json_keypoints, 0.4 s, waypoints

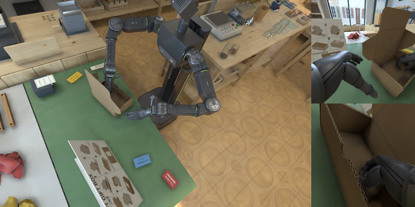R 566 -56 14, -10 -8 -99, 74 66 -13, 8, tips 13 27 105, 17 48 104, 3 49 104, -10 52 102, -23 54 92. L 541 218 153, -2 -67 -75, -100 4 -1, 81, tips 13 11 103, 17 -89 104, 4 -89 105, -11 -90 102, -23 -85 87. Base. Camera 842 604 1036, -42 -34 -84, -79 59 16
{"right": {"points": [577.5, -47.0, 133.2, 555.1, -65.6, 16.0, 576.1, -47.0, 12.4], "thumb": [13.0, 27.5, 104.5], "index": [17.3, 47.7, 103.6], "middle": [3.4, 49.1, 103.8], "ring": [-10.2, 52.0, 102.4], "little": [-23.3, 53.8, 91.8]}, "left": {"points": [543.8, 298.3, 242.5, 491.1, 220.7, 152.3, 591.6, 216.2, 153.6], "thumb": [13.1, 11.0, 103.1], "index": [17.4, -89.0, 104.1], "middle": [3.5, -89.2, 104.9], "ring": [-11.0, -90.0, 102.4], "little": [-22.8, -85.3, 87.1]}, "base": [0.0, 0.0, 0.000]}

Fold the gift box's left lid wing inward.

{"right": {"points": [576.2, -48.0, 119.3, 547.0, -72.3, 3.6, 577.7, -45.2, -2.4], "thumb": [13.1, 27.5, 104.6], "index": [19.5, 64.1, 108.8], "middle": [2.7, 60.7, 108.9], "ring": [-10.2, 52.3, 102.4], "little": [-23.1, 54.0, 91.7]}, "left": {"points": [579.6, 289.7, 226.2, 530.4, 206.3, 139.3, 631.0, 207.8, 139.1], "thumb": [13.2, 11.0, 103.3], "middle": [3.6, -89.3, 104.9], "ring": [-10.9, -90.0, 102.4], "little": [-23.4, -88.0, 85.3]}, "base": [0.0, -0.1, 0.000]}
